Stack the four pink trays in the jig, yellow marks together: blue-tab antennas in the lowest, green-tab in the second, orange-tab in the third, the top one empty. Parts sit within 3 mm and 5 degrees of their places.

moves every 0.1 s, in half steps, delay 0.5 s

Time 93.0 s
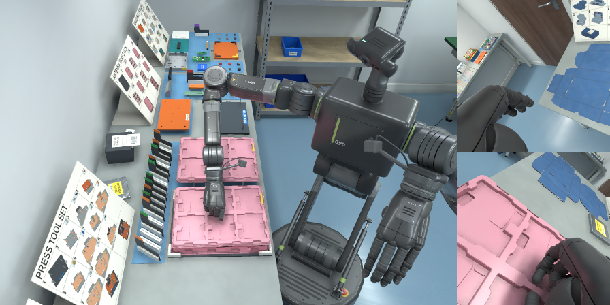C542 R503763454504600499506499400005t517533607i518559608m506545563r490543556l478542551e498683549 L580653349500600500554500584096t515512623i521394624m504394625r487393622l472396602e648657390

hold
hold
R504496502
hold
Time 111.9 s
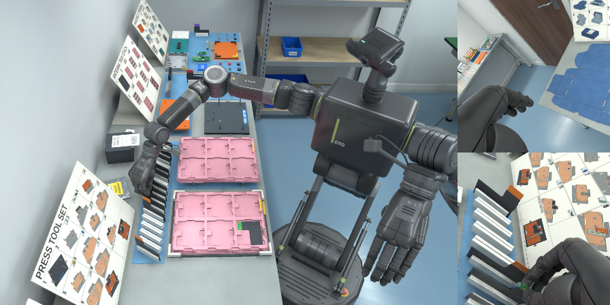C542 R436752473500600500448500414000t515541623i523553625m506553624r491540563l479540556e497681549 L579653349500600500554500584096t515512623i521394624m504394625r487393622l472396602e648657390

R582508458518536468500e489478455
R580514462519542465500e489472446
R580514466521544464500e487476440
R581516468521544462500r500502499l500501499
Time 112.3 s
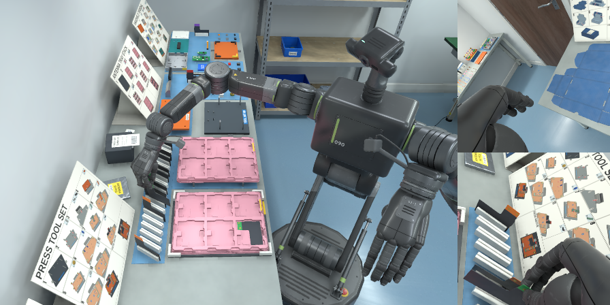C542 R442740469502600501446502416000t515541624i523552625m506553624r490540560l479540554e499679552 L580653349500600500554500584096t515512623i521394624m504394625r487393622l472396602e648657390

R582516465521544462500
R578518467521544464500
R581518468521544464500
R579518469521544464500
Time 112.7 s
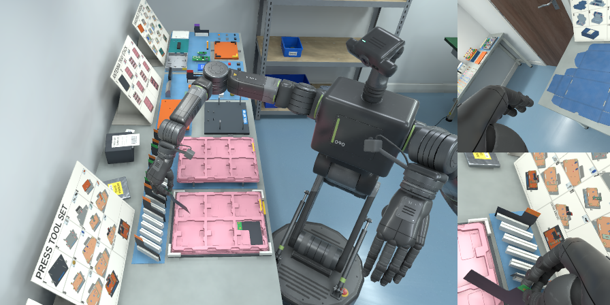C542 R460740461524597509429524434000t515541624i523552625m506553624r490541557l478541552e496675544 L579653349500600500554500584096t515512623i521394624m504394625r487393622l472396602e648657390

R574522472517538466500e496504451
R561530477513530476500e501504462
R545532485508518486500
R527526491503508493500
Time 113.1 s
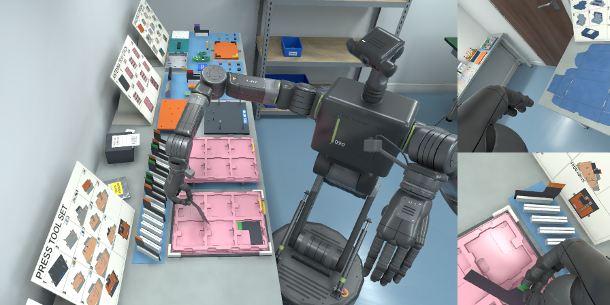C542 R478744454553584511423553465000t515541624i523552625m506553624r490543556l478542551e495673531 L580653349500600500554500584096t515512623i521394624m504394625r487393622l472396602e648657390

R514516496
R504506500
hold
R503496501
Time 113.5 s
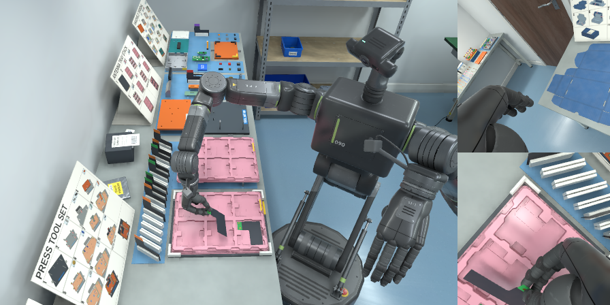C542 R493749447573568503432573494000t515541624i523552625m506553624r490543556l478542551e494674522 L580653349500600500554500584096t515512623i521394624m504394625r487393622l472396602e648657390

hold
R502500499503498498500
R499504498509496495500
R501510497511496496500
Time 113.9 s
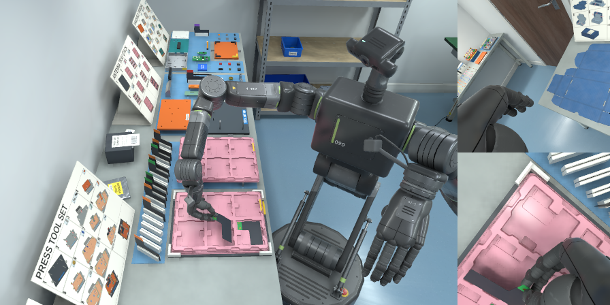C542 R497754446575566501434575497000t515541624i523552625m506553624r490543556l478542551e494675519 L579653349500600500554500584096t515512623i521394624m504394625r487393622l472396602e648657390

R502512499
R503512501
R503508501
R503506501
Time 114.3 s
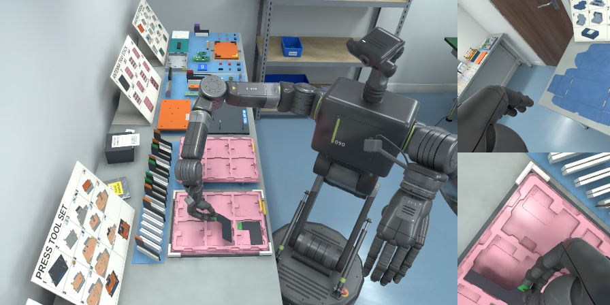C542 R497754446576565502435576498000t515541624i523552625m506553624r490543556l478542551e494676519 L580653349500600500554500584096t515512623i521394624m504394625r487393622l472396602e648657390

hold
hold
hold
hold
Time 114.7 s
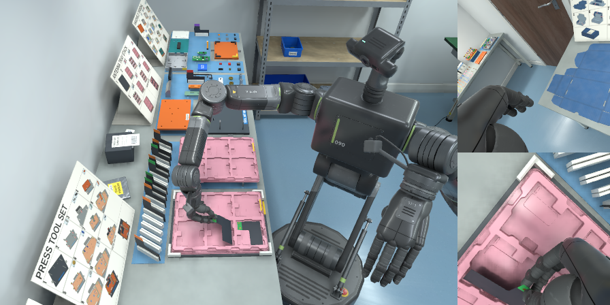C542 R497757446577563507436577500000t515541624i523552625m506553624r490543556l478542551e495677514 L579653349500600500554500584096t515512623i521394624m504394625r487393622l472396602e648657390

R501498502501500497500t501506498i499497499m500497499
R501500502499500494500t500499500i500499500m500499500
R500502500500500493500i500501500m500501500
R497504499500498496500t500498500i500502500m500502500
